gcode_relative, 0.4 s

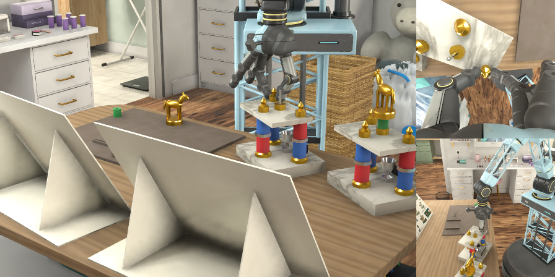R 630 -17 168, 0 0 -100, -67 -74 0, 19, tips 0 -22 175, 30 117 163, 0 20 177, -30 117 163. Camera 2351 1 659, -94 -10 -34, -10 99 -2

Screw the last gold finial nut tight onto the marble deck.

G91 G1 X0.5 Y-1.0 Z0.3 A0.1 B-0.1 C-33.2 S3.1
M100 (index) 0.0 -9.2 6.4
M100 (middle) 0.0 -1.1 0.4
M100 (ring) 0.0 -9.7 6.6
